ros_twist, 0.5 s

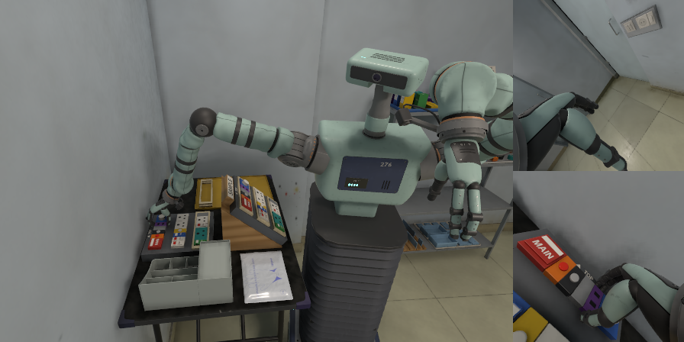R 75 -739 47, 0 0 -100, 22 -97 0, 42, tips 12 11 104, 17 66 105, 3 66 105. L 534 -7 503, 0 0 -100, -100 0 0, 81, tips 13 10 103, 18 -89 104, 3 -90 105. Base. Camera 956 -258 783, -88 -10 -47, -12 99 1

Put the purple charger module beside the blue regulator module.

right_twist: {linear: {x: -0.001, y: 0.001, z: 0.032}, angular: {x: 0.00, y: 0.00, z: 0.00}}
right_gripper: {position: 0.065}
right_thumb: {thumb_x: 0.000, thumb_y: -0.027, thumb_z: -0.001}
right_index: {index_x: 0.000, index_y: 0.028, index_z: 0.000}
right_middle: {middle_x: 0.000, middle_y: 0.028, middle_z: 0.000}
left_twist: {linear: {x: 0.000, y: 0.000, z: 0.000}, angular: {x: 0.00, y: 0.00, z: 0.00}}
left_gripper: {position: 0.081}
left_thumb: {thumb_x: 0.000, thumb_y: 0.000, thumb_z: 0.000}
left_index: {index_x: 0.000, index_y: 0.000, index_z: 0.000}
left_middle: {middle_x: 0.000, middle_y: 0.000, middle_z: 0.000}
cmd_vel: {linear: {x: 0.000, y: 0.000}, angular: {z: 0.000}}
